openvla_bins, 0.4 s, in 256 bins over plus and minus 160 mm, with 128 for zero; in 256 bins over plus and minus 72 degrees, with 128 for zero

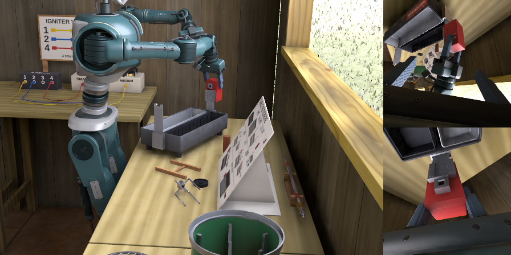R 100 -190 2210, 16 81 56, -85 -18 50, 55. L 27 -341 2264, 29 86 -42, 96 -24 17, 110. Base. Camera 705, 2 -95 -31

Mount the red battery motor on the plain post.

128 129 128 128 128 128 190 128 128 128 128 128 128 255 128 128 128
